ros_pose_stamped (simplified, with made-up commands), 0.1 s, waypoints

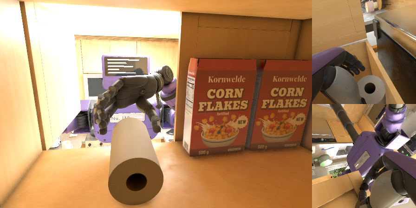R 463 -288 59, 5 100 0, -82 4 -57, 5, tips 29 61 194, 31 106 197, 11 79 110, -17 75 98, -39 74 89. L 911 -21 71, 92 -2 -38, 0 100 -7, 146, tips 27 3 218, 37 -168 220, 7 -169 219, -22 -169 213, -48 -170 185. Camera 1490 -53 310, -94 19 -27, 19 98 2
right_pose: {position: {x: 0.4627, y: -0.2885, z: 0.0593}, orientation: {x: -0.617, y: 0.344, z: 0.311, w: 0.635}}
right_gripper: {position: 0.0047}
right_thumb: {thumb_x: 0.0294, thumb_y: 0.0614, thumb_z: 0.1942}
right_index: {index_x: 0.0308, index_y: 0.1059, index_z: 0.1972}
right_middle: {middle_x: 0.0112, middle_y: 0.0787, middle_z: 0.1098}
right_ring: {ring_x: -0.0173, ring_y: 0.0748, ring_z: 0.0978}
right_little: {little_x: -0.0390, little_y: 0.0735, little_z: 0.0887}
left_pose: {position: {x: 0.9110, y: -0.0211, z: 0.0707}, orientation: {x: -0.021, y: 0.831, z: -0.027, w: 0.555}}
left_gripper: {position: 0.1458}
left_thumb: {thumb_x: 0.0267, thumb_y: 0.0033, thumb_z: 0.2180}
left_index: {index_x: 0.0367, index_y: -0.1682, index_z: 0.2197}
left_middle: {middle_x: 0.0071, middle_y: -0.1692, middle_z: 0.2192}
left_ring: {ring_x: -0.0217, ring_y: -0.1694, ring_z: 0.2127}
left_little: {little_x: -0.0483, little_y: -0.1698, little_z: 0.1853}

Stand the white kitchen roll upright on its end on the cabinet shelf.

right_pose: {position: {x: 0.4638, y: -0.2883, z: 0.0581}, orientation: {x: -0.617, y: 0.343, z: 0.310, w: 0.636}}
right_gripper: {position: 0.0000}
right_thumb: {thumb_x: 0.0312, thumb_y: 0.0781, thumb_z: 0.1877}
right_index: {index_x: 0.0342, index_y: 0.0863, index_z: 0.1882}
right_middle: {middle_x: 0.0113, middle_y: 0.0781, middle_z: 0.1103}
right_ring: {ring_x: -0.0176, ring_y: 0.0752, ring_z: 0.0974}
right_little: {little_x: -0.0377, little_y: 0.0727, little_z: 0.0890}
left_pose: {position: {x: 0.9551, y: -0.0208, z: 0.0629}, orientation: {x: -0.019, y: 0.828, z: -0.031, w: 0.559}}
left_gripper: {position: 0.1452}
left_thumb: {thumb_x: 0.0267, thumb_y: 0.0049, thumb_z: 0.2180}
left_index: {index_x: 0.0367, index_y: -0.1681, index_z: 0.2188}
left_middle: {middle_x: 0.0071, middle_y: -0.1688, middle_z: 0.2192}
left_ring: {ring_x: -0.0218, ring_y: -0.1691, ring_z: 0.2127}
left_little: {little_x: -0.0483, little_y: -0.1678, little_z: 0.1863}
